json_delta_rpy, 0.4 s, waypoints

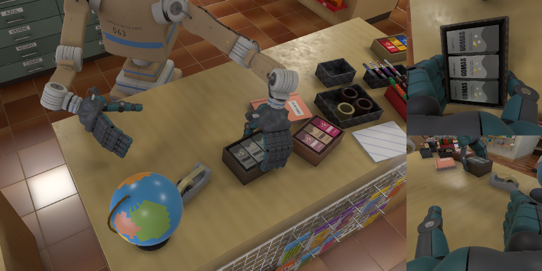R 677 234 96, -12 91 -40, 99 13 -1, 156, tips 0 -96 181, 43 93 184, 14 93 184, -14 93 184, -43 93 184. L 617 696 50, 37 -9 -92, -66 -72 -20, 131, tips 0 81 181, 43 -76 184, 14 -76 184, -14 -76 184, -43 -76 184. Camera 1434 681 1034, -64 -15 -76, -26 97 3

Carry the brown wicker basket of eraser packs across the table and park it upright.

{"right": {"position": {"x": 0.1, "y": 0.1, "z": 0.1}, "thumb": {"thumb_x": 0.0, "thumb_y": 0.1, "thumb_z": 0.0}, "index": {"index_x": 0.0, "index_y": -0.1, "index_z": 0.0}, "middle": {"middle_x": 0.0, "middle_y": -0.1, "middle_z": 0.0}, "ring": {"ring_x": 0.0, "ring_y": -0.1, "ring_z": 0.0}}, "left": {"position": {"x": -22.0, "y": -43.0, "z": -0.1}, "rotation": {"roll": 0.2, "pitch": -0.5, "yaw": -6.0}, "grip": 0.74, "thumb": {"thumb_x": 0.0, "thumb_y": -19.4, "thumb_z": 2.8}, "index": {"index_x": 0.0, "index_y": 8.2, "index_z": 1.1}, "middle": {"middle_x": 0.0, "middle_y": 7.7, "middle_z": 1.1}, "ring": {"ring_x": 0.0, "ring_y": 8.1, "ring_z": 1.1}, "little": {"little_x": 0.0, "little_y": 8.1, "little_z": 1.1}}}
